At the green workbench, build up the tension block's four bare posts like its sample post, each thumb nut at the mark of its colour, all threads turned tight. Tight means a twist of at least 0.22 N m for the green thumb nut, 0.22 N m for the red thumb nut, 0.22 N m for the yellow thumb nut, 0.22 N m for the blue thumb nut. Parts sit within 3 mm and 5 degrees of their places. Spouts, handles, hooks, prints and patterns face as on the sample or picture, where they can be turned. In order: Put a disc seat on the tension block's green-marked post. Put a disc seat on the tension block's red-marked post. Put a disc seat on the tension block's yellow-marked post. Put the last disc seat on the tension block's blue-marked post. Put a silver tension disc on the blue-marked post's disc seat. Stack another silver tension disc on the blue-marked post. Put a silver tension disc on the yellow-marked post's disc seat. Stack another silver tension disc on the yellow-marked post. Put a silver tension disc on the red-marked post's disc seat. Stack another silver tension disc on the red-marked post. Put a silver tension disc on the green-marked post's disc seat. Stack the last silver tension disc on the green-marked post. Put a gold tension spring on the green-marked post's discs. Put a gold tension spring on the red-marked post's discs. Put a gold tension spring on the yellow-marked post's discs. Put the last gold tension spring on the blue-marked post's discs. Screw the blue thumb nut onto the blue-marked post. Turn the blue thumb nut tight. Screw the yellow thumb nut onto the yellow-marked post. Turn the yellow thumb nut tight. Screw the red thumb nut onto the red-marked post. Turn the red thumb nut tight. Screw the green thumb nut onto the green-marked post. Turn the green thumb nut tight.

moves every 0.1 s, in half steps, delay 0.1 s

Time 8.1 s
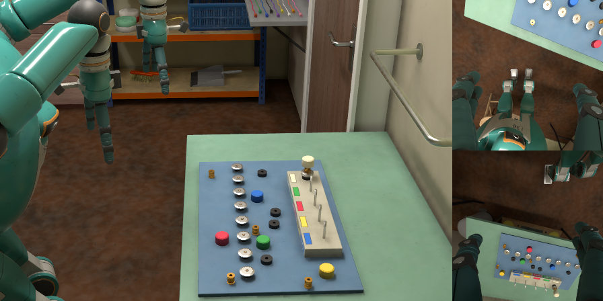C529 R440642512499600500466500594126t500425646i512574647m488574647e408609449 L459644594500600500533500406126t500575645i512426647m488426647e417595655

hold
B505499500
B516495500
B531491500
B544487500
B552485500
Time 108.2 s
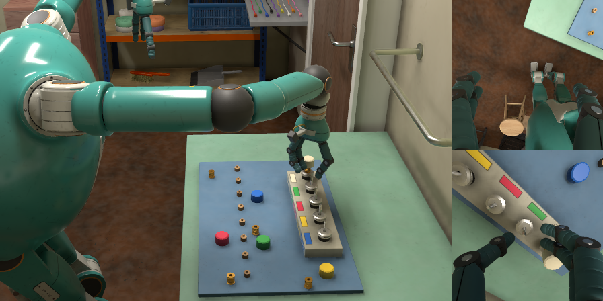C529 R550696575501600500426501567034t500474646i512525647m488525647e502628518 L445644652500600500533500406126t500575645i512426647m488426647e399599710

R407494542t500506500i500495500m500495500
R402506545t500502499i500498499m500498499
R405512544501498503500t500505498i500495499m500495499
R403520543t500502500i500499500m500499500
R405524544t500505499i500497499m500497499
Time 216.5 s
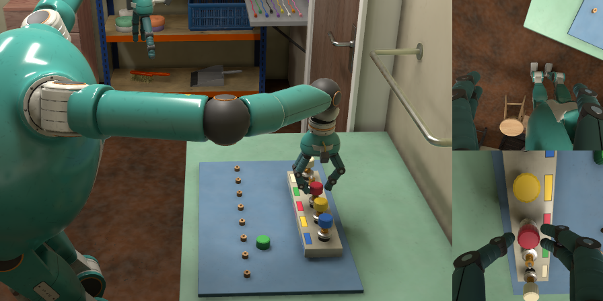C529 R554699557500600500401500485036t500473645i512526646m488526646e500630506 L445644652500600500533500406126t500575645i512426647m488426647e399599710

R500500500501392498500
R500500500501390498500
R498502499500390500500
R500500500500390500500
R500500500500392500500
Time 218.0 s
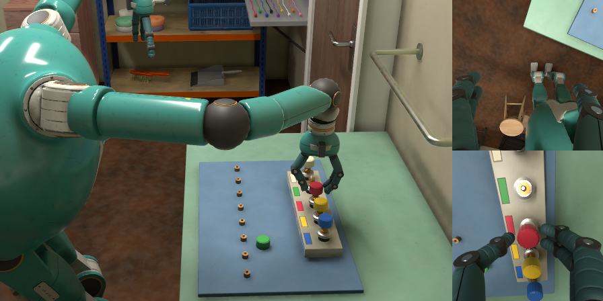C529 R553698557499600500600501509036t500473645i512526646m488526646e500631505 L445644652500600500533500406126t500575645i512426647m488426647e399599710

R502500501500440500500t500504500i500496500m500496500
R500500500500490500500t500504500i500496500m500496500
R500498500500546500500t500504500i500496500m500496500
R499500502500588500500t500499500i500499500m500496500
R501500503500606500500i500501500m500496500
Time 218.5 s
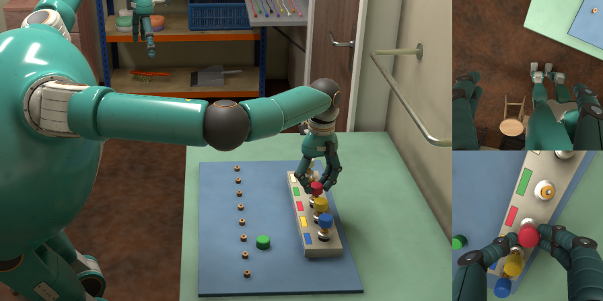C529 R553698557499600500592500540026t500478645i512522646m488521646e500632505 L445644652500600500533500406126t500575645i512426647m488426647e399599710

R501500503500608500500t500503500i500498500m500499500e499492502
R499500502500608500500t500511497i500493498m500495498
R499500502500610500500t500512497i500492498m500494498
R502502501500610500500t500512496i500492498m500492498
R502500501500610500500t500512496m500492498
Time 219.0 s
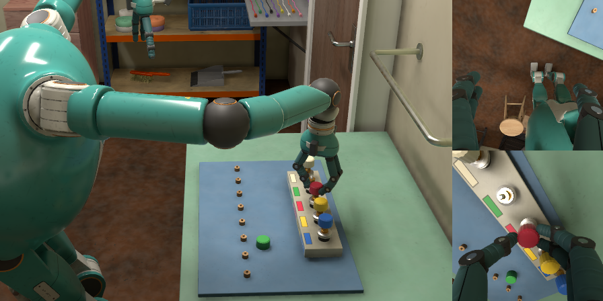C529 R553698557500600501583501444024t500479645i512520646m488520646e500631506 L444644652500600500533500406126t500575645i512426647m488426647e399599710

R502500501500610500500
R502500501500610500500t500513495i500491497m500491497
R504500500500608500500e501492503
R504500500500610500500t500515494i500489496m500489496
R503500499500610500500t500516494i500488496m500488496
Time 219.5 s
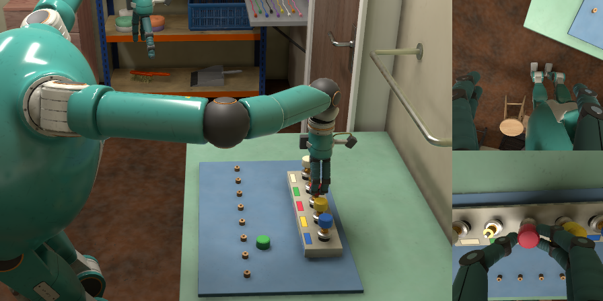C529 R553698557500600501495501400023t500479645i512520646m488519646e500630506 L444644652500600500533500406126t500575645i512426647m488426647e399599710

R503500499500608500500
R503500499500608500500
R503500497500608500500
R503500497500610500500
R503500497500610500500
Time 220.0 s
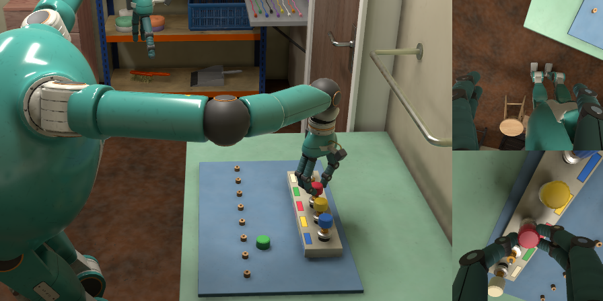C529 R554698557500600501412501452022t500480645i512520646m488519646e500630506 L444644652500600500533500406126t500575645i512426647m488426647e399599710

R501500496500610500500e499490502
R501500498500610500500
R501500498500610500500
R501500498500608500500
R501500498498608499500
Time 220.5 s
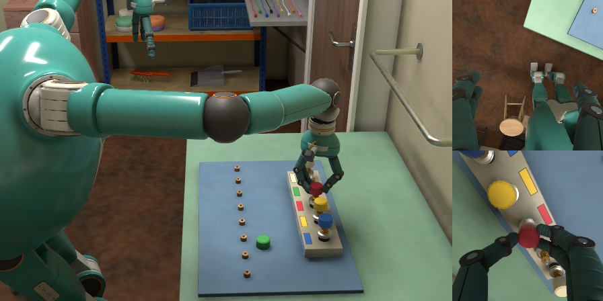C529 R554699557500600501414500551022t500480645i512520646m488519646e500628506 L445644652500600500533500406126t500575645i512426647m488426647e399599710

R501500498500610500500
R499500497500610500500
R499500497500610500500t500512496i500491497m500491497
R500500500500610500500t500504499i500497499m500497499
R500500500500602500500t500499500i500501500m500501500e502490505
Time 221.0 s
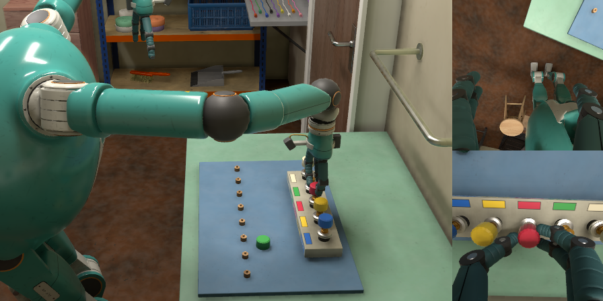C529 R553699557500600500498500600023t500480645i512520646m488519646e500628506 L445644652500600500533500406126t500575645i512426647m488426647e399599710

R500500500500564500500t500498500i500502500m500502500
R500500500500522500500t500497500i500503500m500503500
Rt500496500i500504500m500504500
Rt500496500i500505500m500504500
Ri500503500m500503500
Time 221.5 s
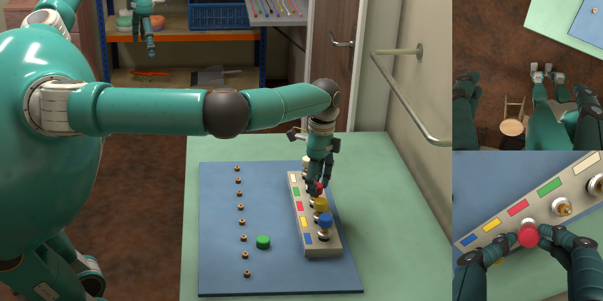C529 R553699557500600500546500589030t500476646i512523646m488523647e500626507 L445644652500600500533500406126t500575645i512426647m488426647e399599710

R500500500500492500500m500502500
R500500500500454500500
R500500500500414500500
R502502501500396500500
R502500501500392500500
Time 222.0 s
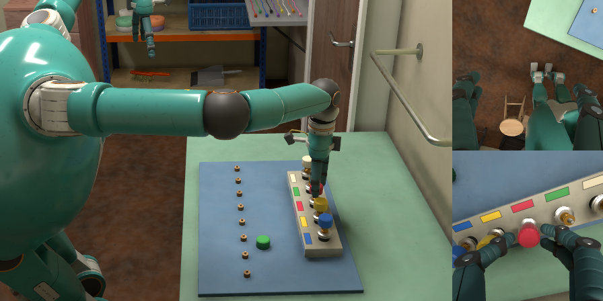C529 R553699557500600500513500599036t500473646i512526646m488526647e500627506 L445644652500600500533500406126t500575645i512426647m488426647e399599710

R502500501500392500500
R500500500500392500500
R500500500500390500500
R500500500500390500500
R501500503500392500500
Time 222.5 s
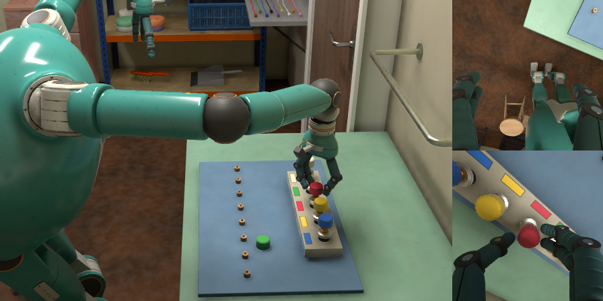C529 R554699557500600500422500563036t500473646i512526646m488526647e500629506 L445644652500600500533500406126t500575645i512426647m488426647e399599710

R501500503500392500500
R499500502500392500500e498496499
R499500502500392500500
R499500502501390498500
R499502502500392500500
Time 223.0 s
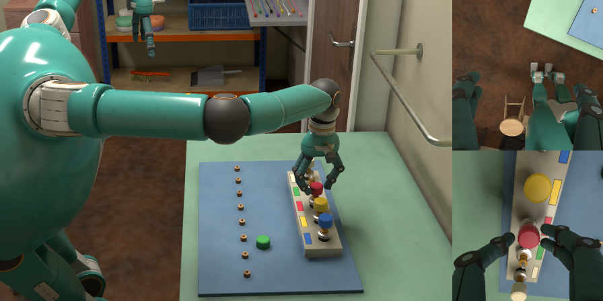C529 R554698557500600501406500466036t500473646i512526646m488526647e500629506 L445644652500600500533500406126t500575645i512426647m488426647e399599710

R500500500500390500500
R498500499500390500500
R498500499500392500500
R497500501500392500500
R497500501500390500500
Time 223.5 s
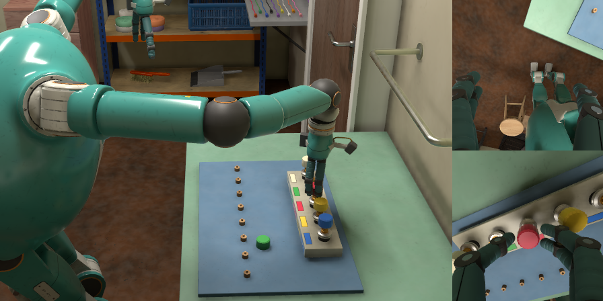C529 R553699557500600501480501402036t500473646i512526646m488526647e500630506 L445644652500600500533500406126t500575645i512426647m488426647e399599710

R498500499500390500500
R498500499500390500500
R498500499500392500500
R500500500500392500500e500496500
R500500500500390500500
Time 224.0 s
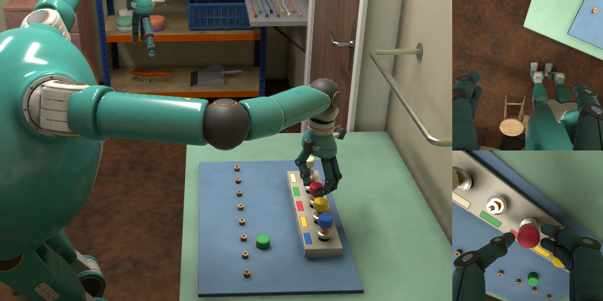C529 R553699557500600500573501432036t500473646i512526646m488526647e500632506 L445644652500600500533500406126t500575645i512426647m488426647e399599710

R501500498500390500500
R499500497500390500500t500501500
R499500497500390500500t500504499i500497499m500497499
R501500498500400500500t500504500i500497500m500497500
R500500500500440500500t500505500i500496500m500495500
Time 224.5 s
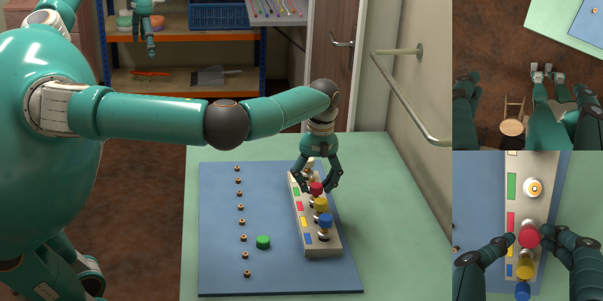C529 R553699557500600500596500528034t500474645i512526646m488525646e500632505 L445644652500600500533500406126t500575645i512426647m488426647e399599710

R500500500500490500500t500504500i500496500
R500500500500546500500t500505500i500496500m500495500
R500500500500588500500t500500501i500496500m500501500
R499500502500606500500t500503499i500499500m500497499e500492504
R501500503502608501500t500510496i500494498m500492497
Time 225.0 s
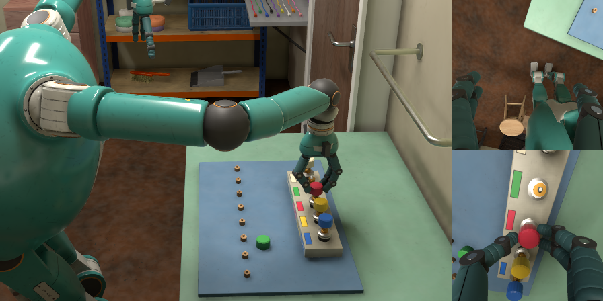C529 R553699557500600500598500521026t500479646i512521646m488522647e500632505 L445644652500600500533500406126t500575645i512426647m488426647e399599710

R501500503502610501500t500513495i500492497m500490497
R502500501500610500500
R502500501500610500500t500512496i500492498m500491498
R502500501500608500500
R500500500500610500500t500513495i500491497m500490497
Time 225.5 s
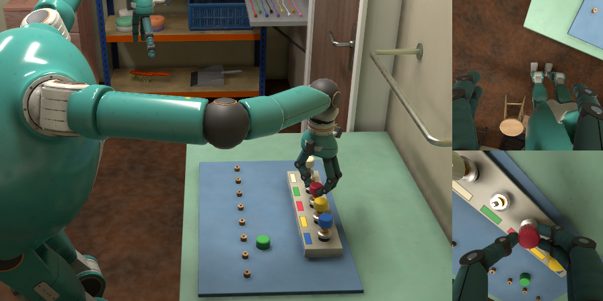C529 R553699557500600501569501427023t500480645i512520646m488520646e500631506 L445644652500600500533500406126t500575645i512426647m488426647e399599710

R500500500500610500500
R503500499500610500500
R501500498500608500500t500514495e503490503
R501500498500608500500i500491497m500490497
R501500498500610500500i500490497m500489497
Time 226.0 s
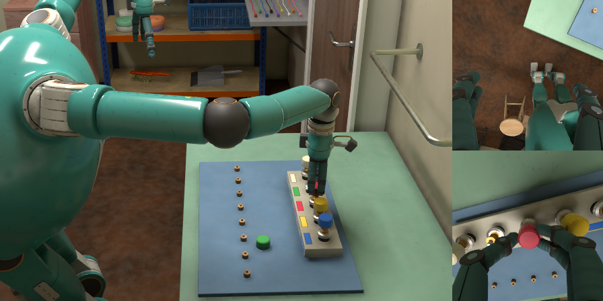C529 R553699558500600501474501404023t500480645i512520646m488520646e500630506 L445644652500600500533500406126t500575645i512426647m488426647e399599710

R501500498500610500500t500516494i500489497m500488497
R501500498500608500500m500488496
R500500500500610500500t500517493i500489496
R500500500500610500500
R498500499500610500500
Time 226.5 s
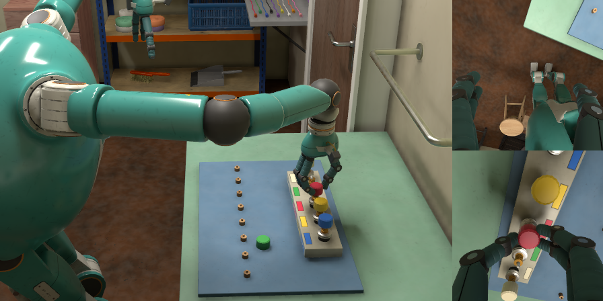C529 R554699557501600500404501473023t500480645i512520646m488520646e500629506 L445644652500600500533500406126t500575645i512426647m488426647e399599710

R498500499500610500500
R498500499500608500500e499490502
R498500499500608500500
R498500499500610500500
R498500499500610500500
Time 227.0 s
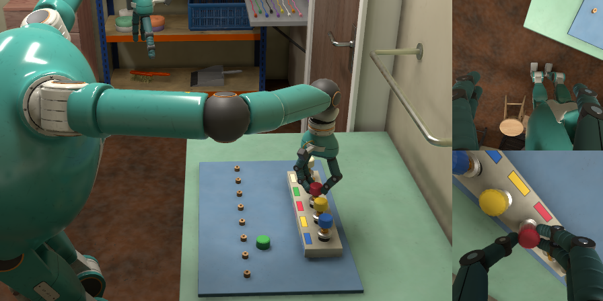C529 R554699557501600500427501568022t500480645i512520646m488520646e500628506 L445644652500600500533500406126t500575645i512426647m488426647e399599710

R498500499500608500500
R497500501500608500500t500513495i500492497m500491497
R499500502500610500500t500504498i500497499m500497499
R499500502500602500500t500499500i500501500m500501500
R499500502500562500500t500498500i500502500m500502500
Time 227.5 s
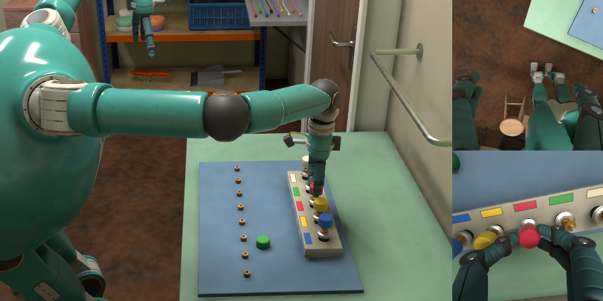C529 R553699557500600499520501598023t500480645i512520646m488520646e500628507 L445644652500600500533500406126t500575645i512426647m488426647e399599710

R500500500500522500500t500497500i500503500m500503500
Rt500497500i500504500m500504500
Rt500497500
R500500500500494500500
R500500500500456500500t500498500
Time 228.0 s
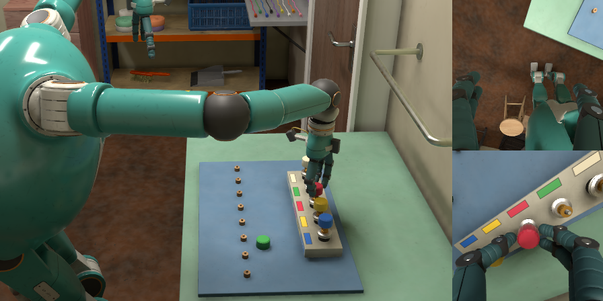C529 R553699557500600500546501589032t500475645i512524646m488524646e500627507 L445644652500600500533500406126t500575645i512426647m488426647e399599710

R501500498500412500500i500501500m500501500e499496497
R501500498500392500500
R502498501500392500500
R502498501500390500500
R502500501500390500500
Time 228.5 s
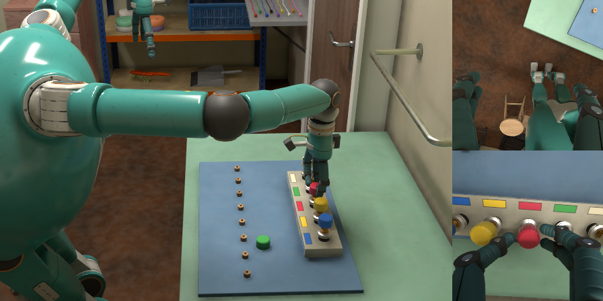C529 R553699557500600500474500597035t500473645i512525646m488526646e500628506 L445644652500600500533500406126t500575645i512426647m488426647e399599710

R502500501500392500500
R500500500500392500500
R500500500500390500500
R500500500500390500500
R499500502500390500500
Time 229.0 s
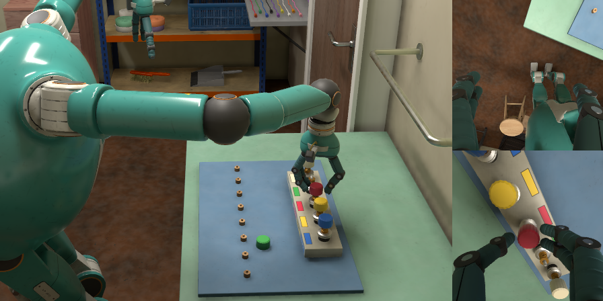C529 R554699557501600500404501528035t500473645i512525646m488526646e500629506 L445644652500600500533500406126t500575645i512426647m488426647e399599710

R499500502500390500500
R499500502500390500500e501498503
R499500502500390500500
R499500502500390500500
R500502500500390500500
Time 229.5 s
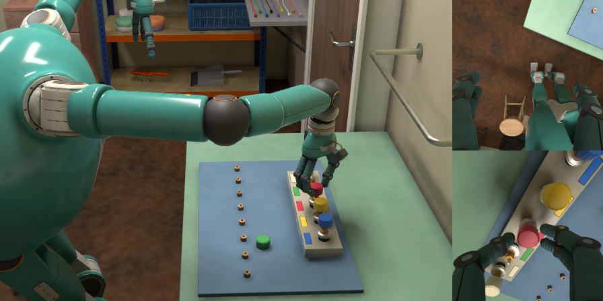C529 R553698557500600501427501432035t500473645i512525646m488526646e500629506 L445644652500600500533500406126t500575645i512426647m488426647e399599710

R500500500500390500500
R498500499500390500500
R498500499500390500500
R498500499500390500500
R498500499500390500500
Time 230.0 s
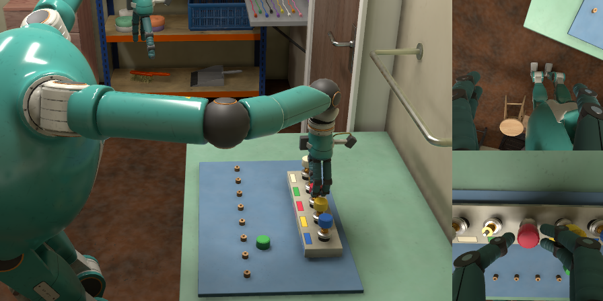C529 R553699557500600501521501402035t500473645i512525646m488526646e500631506 L445644652500600500533500406126t500575645i512426647m488426647e399599710

R498500499500390500500
R500500500500392500500e500496500
R501500498500390500500
R501498498500390500500
R499498497500390500500i500501500
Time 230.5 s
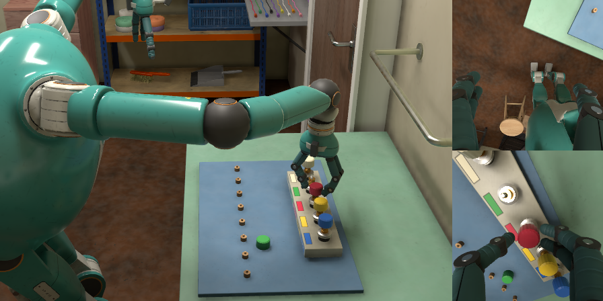C529 R553699557500600500595500468035t500473645i512525646m488526646e500631506 L445644652500600500533500406126t500575645i512426647m488426647e399599710

R498500499500390500500t500504499i500498500m500497500
R501500498500400500500t500503500
R501500498500438500500t500504500i500496500m500496500
R500500500500490500500t500504500m500496500
R499500502500544500500t500504500i500496500m500496500
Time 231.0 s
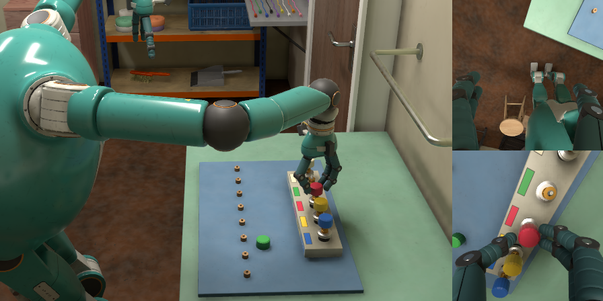C529 R553698557500600500585500552030t500476645i512524646m488523646e500632505 L445644652500600500533500406126t500575645i512426647m488426647e399599710

R499500502499582502500t500504500i500501500m500499500
R499500502499598502500t500507498i500496499m500494498
R499500502500602500500t500519492i500486495m500484494e499492502
R502500501501602498500t500530484i500476490m500475489
R502500501500602500500t500525488i500480493m500479492
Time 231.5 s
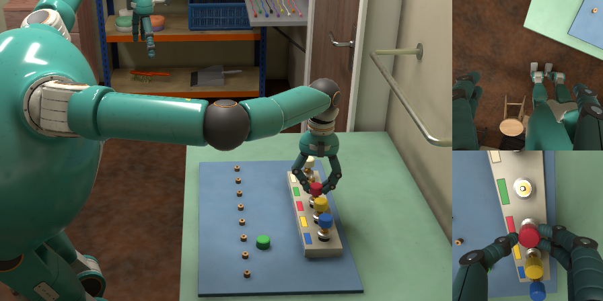C529 R553699557499600500599501486024t500480645i512521646m488521646e500631506 L445644652500600500533500406126t500575645i512426647m488426647e399599710

R502500501500600500500t500521490i500484495m500483494
R502498501500602500500t500523489i500483494m500482493
R502498501500600500500
R503500499500602500500t500526487i500480493m500479492
R503500499500602500500t500527486i500479492m500478491
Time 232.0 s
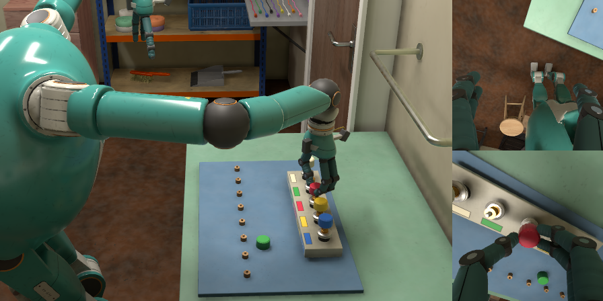C529 R553699558499600501546501411022t500481645i512520645m488520646e500631506 L445644652500600500533500406126t500575645i512426647m488426647e399599710

R503500499500602500500t500530484i500477491m500476490
R503500499500600500500t500530483e500490500
R503500499500602500500
R501498496500602500500t500530484
R501498496500600500500
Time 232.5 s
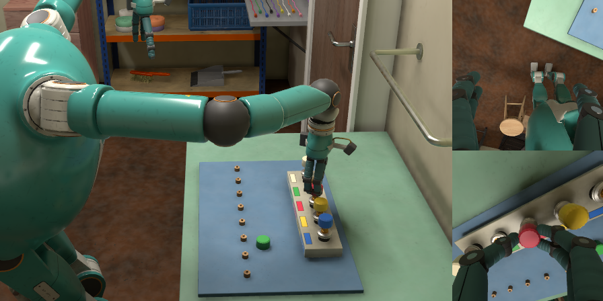C529 R553699558500600501454501411022t500481644i512520645m488520646e500630506 L445644652500600500533500406126t500575645i512426647m488426647e399599710

R501500496500602500500
R500500496500602500500
R500498496500600500500
R499500497500594500500
R499500497500560500500
